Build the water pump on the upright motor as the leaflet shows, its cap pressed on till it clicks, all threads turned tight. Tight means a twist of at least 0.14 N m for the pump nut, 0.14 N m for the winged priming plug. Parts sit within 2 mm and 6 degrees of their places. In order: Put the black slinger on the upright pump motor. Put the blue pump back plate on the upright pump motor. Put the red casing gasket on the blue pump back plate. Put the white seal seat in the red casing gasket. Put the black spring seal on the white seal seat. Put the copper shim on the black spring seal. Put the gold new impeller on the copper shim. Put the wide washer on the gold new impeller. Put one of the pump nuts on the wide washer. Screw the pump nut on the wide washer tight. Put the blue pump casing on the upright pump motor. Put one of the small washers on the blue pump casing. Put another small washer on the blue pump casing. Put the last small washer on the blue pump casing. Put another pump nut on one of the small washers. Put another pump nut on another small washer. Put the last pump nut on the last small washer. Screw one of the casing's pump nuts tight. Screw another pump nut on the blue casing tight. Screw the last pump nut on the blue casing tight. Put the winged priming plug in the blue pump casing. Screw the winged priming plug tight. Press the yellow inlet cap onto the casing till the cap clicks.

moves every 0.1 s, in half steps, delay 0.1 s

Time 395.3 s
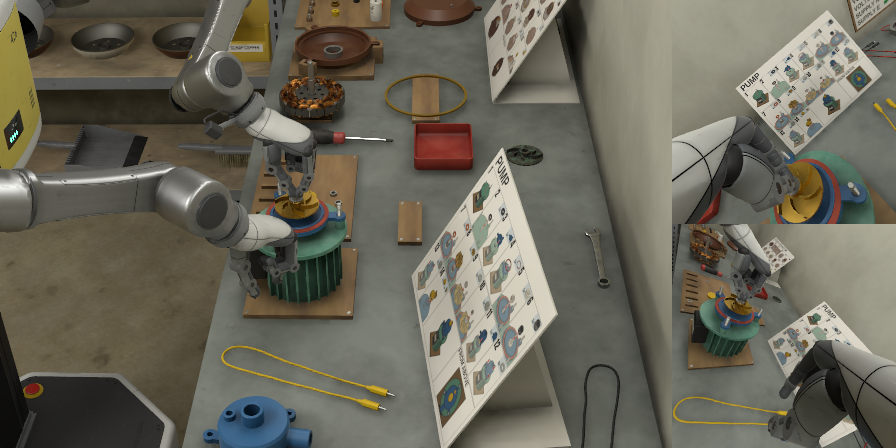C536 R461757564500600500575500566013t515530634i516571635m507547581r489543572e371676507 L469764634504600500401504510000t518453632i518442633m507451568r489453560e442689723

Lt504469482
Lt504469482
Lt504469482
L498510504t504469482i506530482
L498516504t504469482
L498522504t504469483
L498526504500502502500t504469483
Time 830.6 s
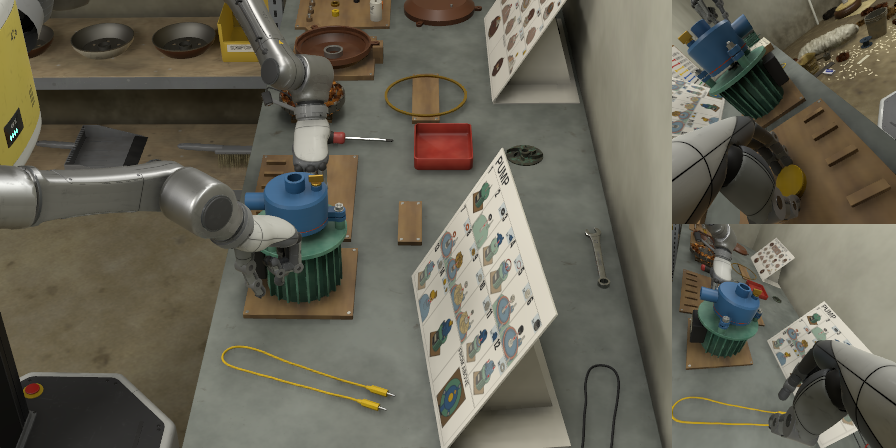C536 R463757564500600500575500567009t516532634i517569636m507547581r489544571e372675507 L470810695500600500497500600033t515473634i526423635m507425634r489456568e420714774

Lt501483496i498511498r500500497
Lt501483496r500499497
Lt500483496r500499497
L498500500t500483496r500499497
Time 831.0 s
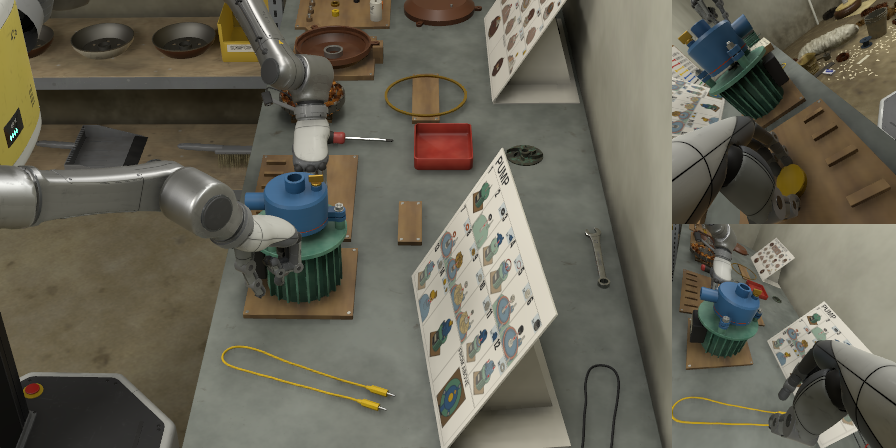C536 R463757564500600500575500567009t516532634i517569636m507547581r489544571e372675507 L470809695500600500497500600032t515473634i526423635m506426634r489456564e420714774

L500502500t500483496
Lt500483495r500499498
Lt501479494i499512497
Lt501477493i498513497m500509497r499498499
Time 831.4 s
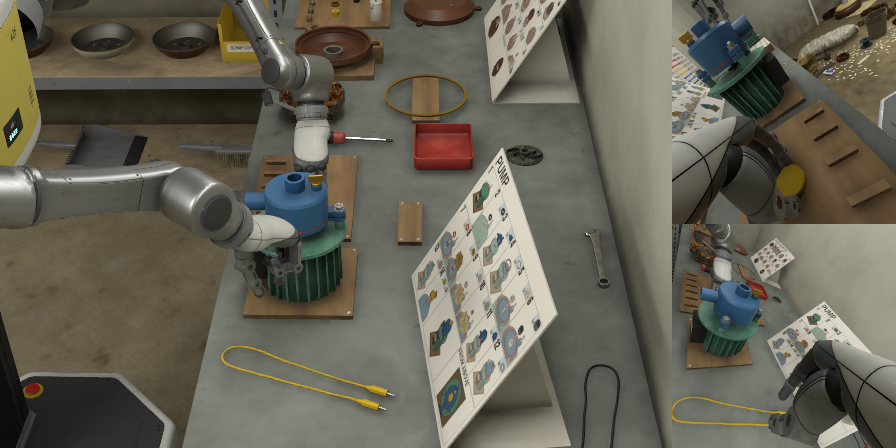C536 R463757564500600500575500567009t516532634i517569636m507547581r489544571e372675507 L470810695500600500497500600032t515473634i526423635m506427634r489454560e420714774

Lt501474492i498514496m500510496
L498496500t501474492
L498484500t501475492m500510497
L498474498t500478494i498513497m501508498
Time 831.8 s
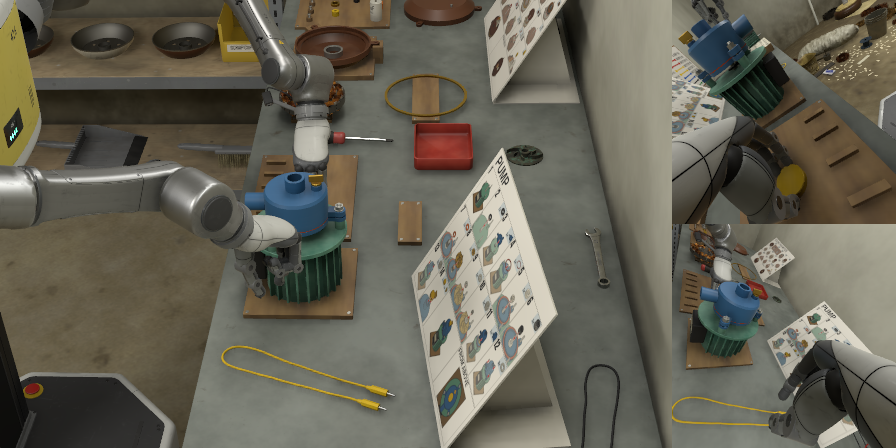C536 R463757564500600500575500567009t516532634i517569636m507547581r489544571e372675507 L470808695500600500497500600031t515473634i526423635m506427634r488453560e420713774

L498466496t499483496i498511498m501506499e502480500
L498460492t499483496e504476498
L498454484t499483496e504474498
L498440474t499482496i499510498e508466494
